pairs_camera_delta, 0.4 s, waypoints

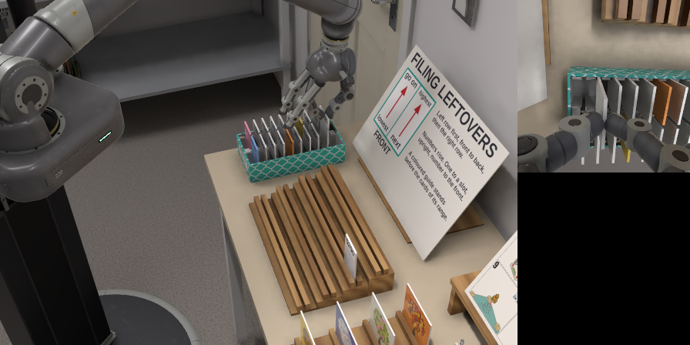R 159 -148 1679, -5 76 64, -96 13 -24, 0, tips 0 -12 175, 30 100 175, 0 10 177, -30 94 177. Base. Camera 1946, -5 -74 -67

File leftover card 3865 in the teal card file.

position x=+3 y=+23 z=+25 rotation rx=-0.1 ry=-0.6 rz=+0.6 thumb thumb_x=+0 thumb_y=+9 thumb_z=-4 index index_x=+0 index_y=+0 index_z=+0 middle middle_x=+0 middle_y=-13 middle_z=-6 ring ring_x=+0 ring_y=+0 ring_z=+0 | base forward=+0 left=+0 turn_left=+0.0
